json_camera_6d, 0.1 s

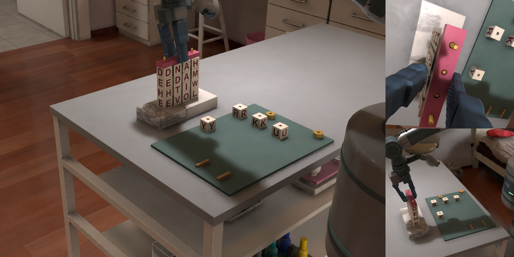R -30 -190 1439, 14 94 31, 69 14 -71, 31. Base. Camera 679, 2 -88 -47
{"arm": {"position": [-0.030, -0.190, 1.439], "rotation": [0.714, -0.317, 0.625, 0.686, 0.135, -0.715], "gripper": 0.031}, "base": [0.000, 0.000, 0.000]}

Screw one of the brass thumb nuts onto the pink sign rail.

{"arm": {"position": [-0.027, -0.204, 1.430], "rotation": [0.714, -0.317, 0.625, 0.686, 0.135, -0.715], "gripper": 0.031}, "base": [0.000, 0.000, 0.000]}
